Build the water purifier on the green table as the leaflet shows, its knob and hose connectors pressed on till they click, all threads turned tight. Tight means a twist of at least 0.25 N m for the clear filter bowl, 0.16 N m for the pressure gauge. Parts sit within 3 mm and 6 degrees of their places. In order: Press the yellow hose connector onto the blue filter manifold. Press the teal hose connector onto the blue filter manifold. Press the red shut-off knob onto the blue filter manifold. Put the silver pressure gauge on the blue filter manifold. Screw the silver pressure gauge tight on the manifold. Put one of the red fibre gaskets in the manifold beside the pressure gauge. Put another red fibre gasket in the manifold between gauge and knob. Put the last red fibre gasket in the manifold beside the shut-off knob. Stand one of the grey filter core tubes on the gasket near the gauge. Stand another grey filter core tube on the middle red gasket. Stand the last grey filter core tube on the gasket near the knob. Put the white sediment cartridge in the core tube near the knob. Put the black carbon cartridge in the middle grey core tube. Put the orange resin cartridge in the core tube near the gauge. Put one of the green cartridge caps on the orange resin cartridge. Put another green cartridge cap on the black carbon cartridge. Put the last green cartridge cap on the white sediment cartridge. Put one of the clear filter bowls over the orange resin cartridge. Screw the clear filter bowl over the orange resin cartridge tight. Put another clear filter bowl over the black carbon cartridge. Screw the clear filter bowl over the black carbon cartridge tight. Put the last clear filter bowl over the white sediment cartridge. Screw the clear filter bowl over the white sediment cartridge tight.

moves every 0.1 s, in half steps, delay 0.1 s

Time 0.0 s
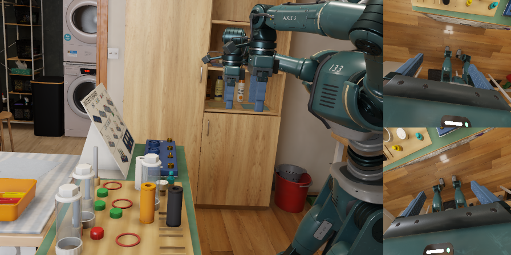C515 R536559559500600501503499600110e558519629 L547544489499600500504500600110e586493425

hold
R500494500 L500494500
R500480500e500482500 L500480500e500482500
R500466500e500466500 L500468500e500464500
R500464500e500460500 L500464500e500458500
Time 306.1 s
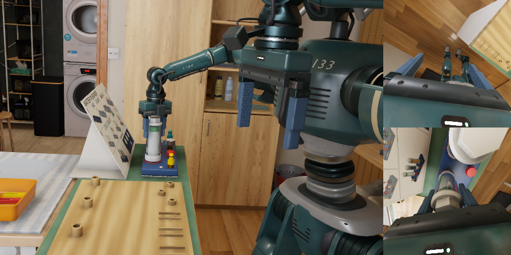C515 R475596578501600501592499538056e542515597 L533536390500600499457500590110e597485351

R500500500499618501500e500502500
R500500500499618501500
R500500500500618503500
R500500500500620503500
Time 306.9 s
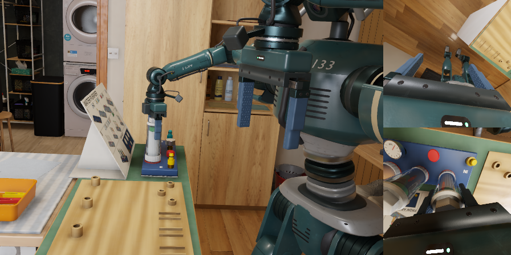C515 R475597578501600500511500401056e542515597 L533536390500600499457500590110e597485351

R499500501500618503500e507500502
R499500501500618503500
R499500501500620503500
R499500501501620501500
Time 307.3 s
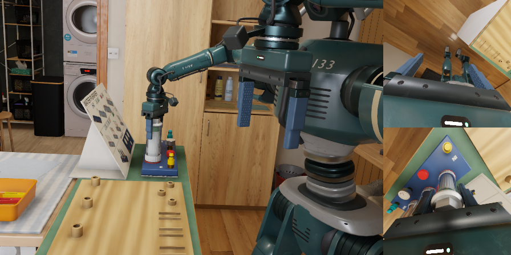C515 R475597578501600500439500420056e542515597 L533536390500600499457500590110e597485351

R499500501501620501500e500500500
R499500501501620501500
R499500501501620501500
R499500501501618501500e503498500
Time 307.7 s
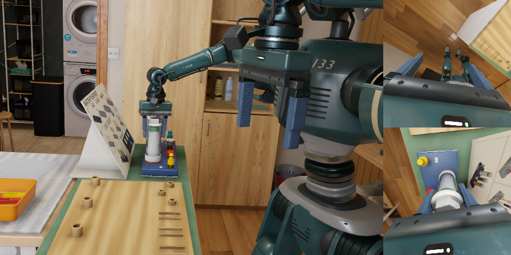C515 R475597578501600500400501507056e542514597 L533536390500600499457500590110e597485351

R499500501501618501500
R499500501501620501500
R499500501501612501511e504502502
R500500500501570501500
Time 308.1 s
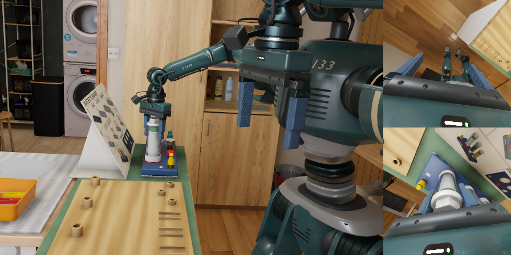C515 R475597578500600500432500573063e542514597 L533536390500600499457500590110e597485351

R501500499500526500500
hold
hold
hold
R500500500500452500500
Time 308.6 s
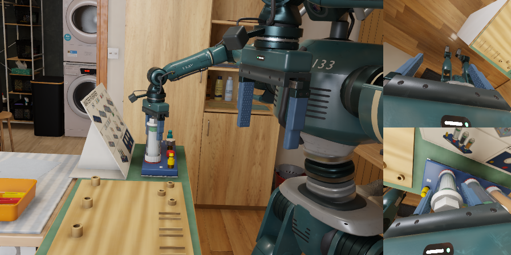C515 R475597578500600500440500580067e542514597 L533536390500600499457500590110e597485351

R500500500500406500500
R500500500501386499500
R500500500503384500500e504504502
R500500500500384500500
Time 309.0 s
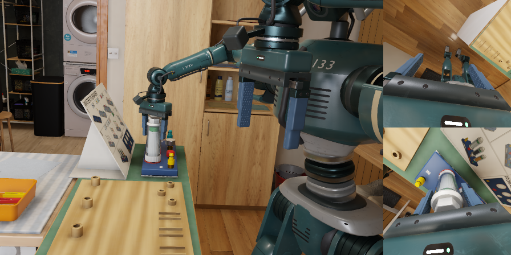C515 R475597578500600501402500517067e542514597 L533536390500600499457500590110e597485351

R500500500500384500500
R500502500501384499500
R500500500501384499500e497504500
R500500500500384500500
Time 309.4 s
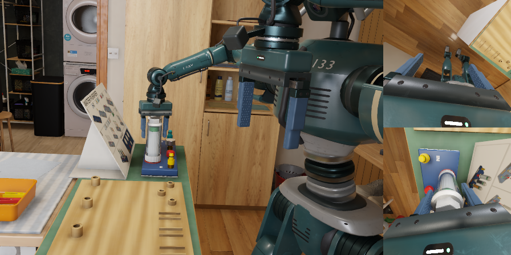C515 R475597578501600501416501446067e542515597 L533536390500600499457500590110e597485351

R500500500500384500500
R500500500500384500500e504506502
R500500500500384500500
R500500500500384500500
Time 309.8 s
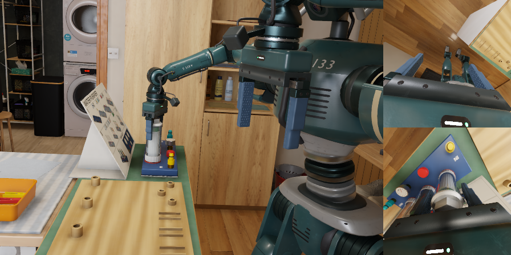C515 R475597578500600500485500401067e542515597 L533536390500600499457500590110e597485351

R500500500501384501500
R499500499501384501500
R500500500501384499500e497504500
R500500500501384499500
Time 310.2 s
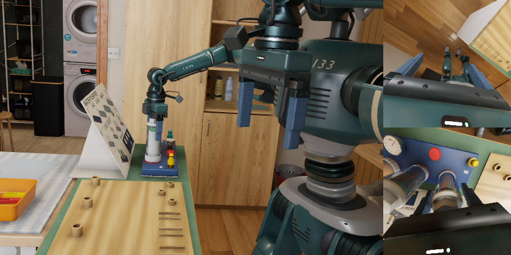C515 R475597578500600500573500431067e542515597 L533536390500600499457500590110e597485351

R499500501500384500500
R500500500500384500500e500502500
R500500500501392499486
R500500500500432500500
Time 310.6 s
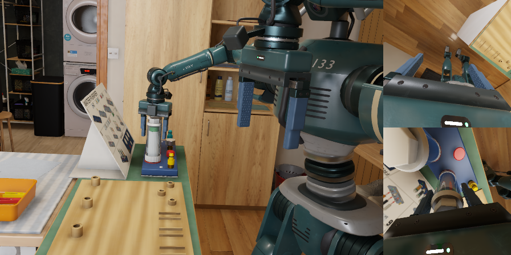C515 R475597578500600500600500507062e542515597 L533536390500600499457500590110e597485351

R500500500500474500500
hold
hold
hold
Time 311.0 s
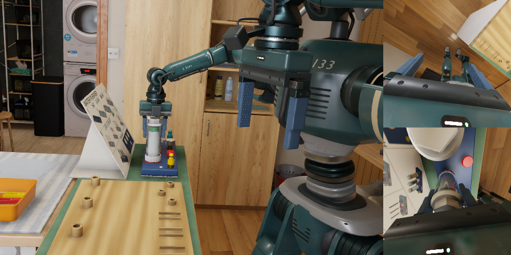C515 R475597578500600500598500519056e542515597 L533536390500600499457500590110e597485351

R499500501500548500500
R499500501499594501500e504506502
R499500501499614501500
R499500501499616501500
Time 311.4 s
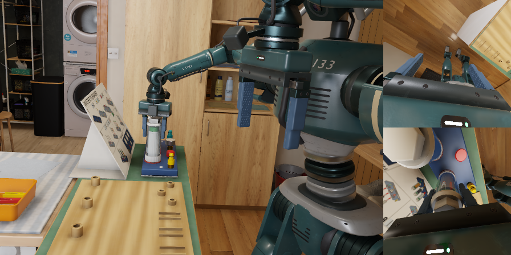C515 R475597578501600500590499456056e542516597 L533536390500600499457500590110e597485351

R500500500501614501500
R500500500501614501500
R500500500500614503500e503500500
R500500500500614503500
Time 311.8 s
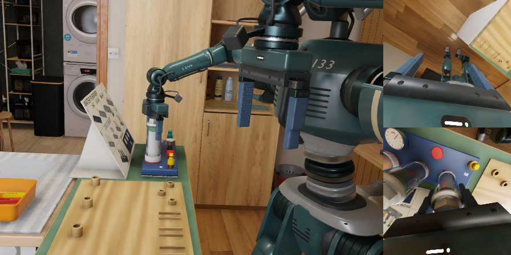C515 R475597578500600500527500404056e542515597 L533537390500600499457500590110e597485351

R500500500499614501500
R500500500500614500500e504500502
R500500500500614500500
R500500500500614500500
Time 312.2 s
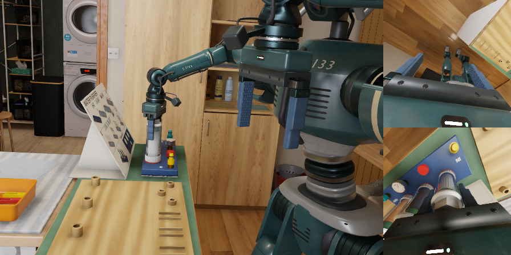C515 R475597578500600500447500415056e542515597 L533536390500600499457500590110e597485351

R500500500499614501500
R500500500499610501500e500502500
R500500500499592501500
R500500500499572501500
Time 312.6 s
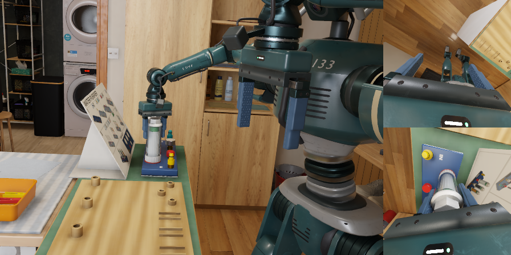C515 R475597578501600500404501471057e542515597 L533536390500600499457500590110e597485351

R499500499499562501506
R500500500499560501500
R499500499499560501500
R500500500499556501500e500504500
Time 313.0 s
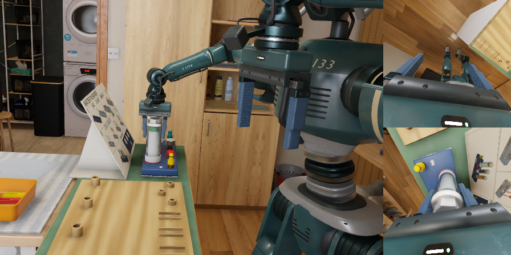C515 R475597578501600500400501507057e542514597 L533536390500600499457500590110e597485351

R500500500500538503500
hold
hold
hold
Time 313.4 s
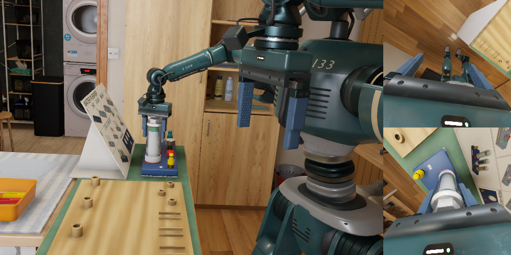C515 R475597578501600501402501522057e542515597 L533536390500600499457500590110e597485351

R499500501499504501510
hold
R500500500
hold
R500492500500498500500
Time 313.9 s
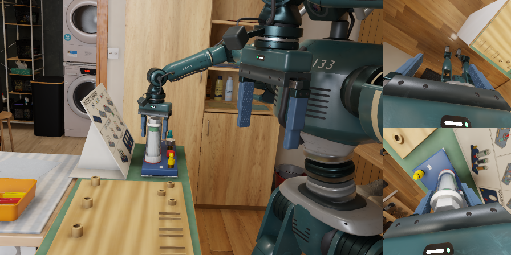C515 R475597578500600500403500523067e542514597 L533536390500600499457500590110e597485351

R500480500
R501460499501498499500
R501438499
R506420495
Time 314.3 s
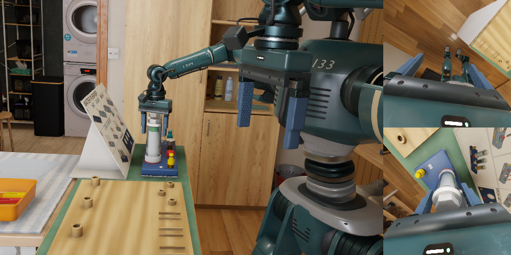C515 R475591578501600501402501522067e544513597 L533536390500600499457500590110e597485351

R518412487e534496504
R539420472500500500503
R561436457
R572452451
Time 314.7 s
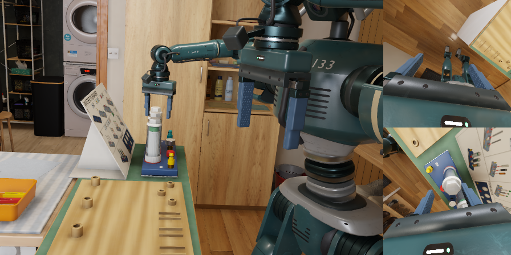C515 R481574574500600501402500522070e553511597 L533536390500600499457501590110e597485351

R566462453
R553470463497500500500
R535478473
R521488484
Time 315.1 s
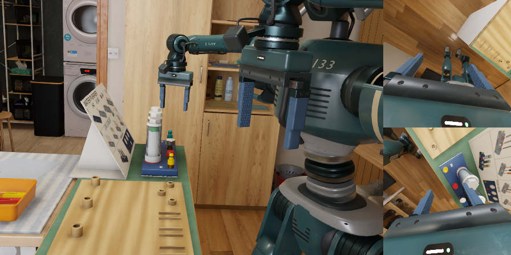C515 R495566565500600501402500522070e562509597 L533536390500600499457500590110e597485351

hold
R501500499
hold
hold
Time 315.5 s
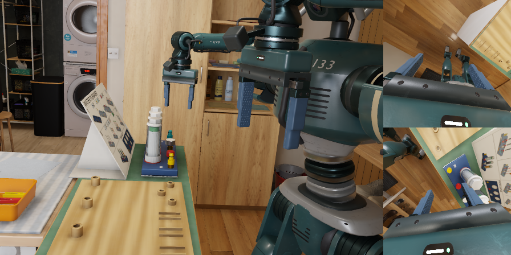C515 R496565564500600500402500522070e563508597 L533536390500600499457500590110e597485351

hold
hold
hold
hold
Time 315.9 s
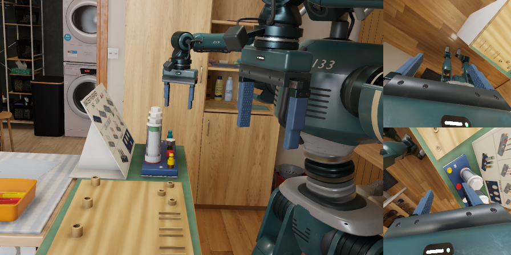C515 R496565564501600500402500522070e563508597 L533536390500600499457500590110e597485351

hold
hold
hold
hold
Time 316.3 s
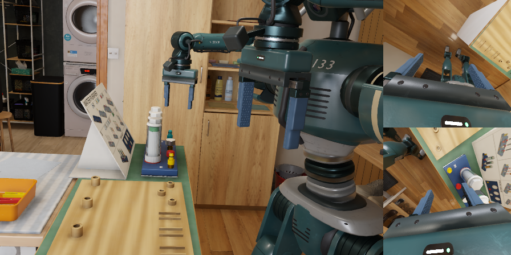C515 R496565564501600500402500522070e563508597 L533536390500600499457500590110e597485351

done
